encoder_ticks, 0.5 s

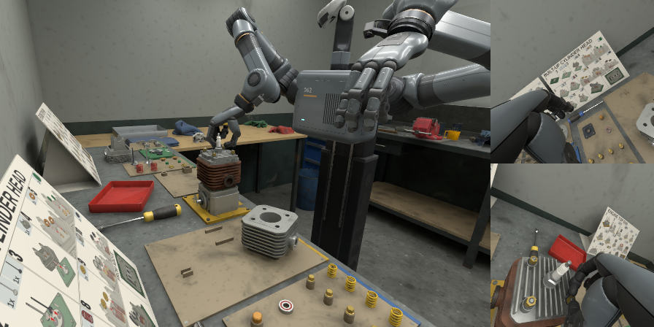R joints 132 46 -123 127 86 -71 138, 510 -76 178, 0 -1 -100, 75 -66 1, 0, tips 16 35 107, 25 55 109, 6 44 65, -13 42 58. L joints 24 103 -4 118 90 -70 36, 539 371 327, 0 0 -100, -100 0 0, 96, tips 17 13 122, 29 -106 123, 6 -107 125, -18 -107 121. Torso joints 670. Base. Camera 976 585 379, -62 -73 -29, -77 64 4
3554,2571,650,3496,3029,1243,3622,0,16,35,107,25,55,109,6,44,65,-13,42,58,2323,3218,2006,3389,3075,1248,2455,96,17,13,122,29,-106,123,6,-107,125,-18,-107,121,670,0,0,2048

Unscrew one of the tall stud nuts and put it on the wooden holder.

3483,2775,614,3593,2711,1448,3258,0,18,43,104,24,47,104,6,44,64,-13,42,58,2304,3227,2020,3387,3082,1257,2452,96,17,13,122,29,-106,123,6,-107,125,-18,-107,121,670,0,0,2048
